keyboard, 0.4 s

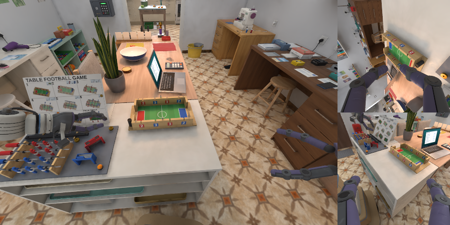R 306 331 186, -73 46 51, 56 -3 83, 126, tips 0 -74 146, 0 74 147. L -264 395 344, 68 53 50, -56 82 -11, 22, tips 0 20 146, 0 -19 147. Base. Head 7 45. Camera 652, 0 71 71, 100 0 0

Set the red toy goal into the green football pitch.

L> a40 f30 s8 k26 q24 l18
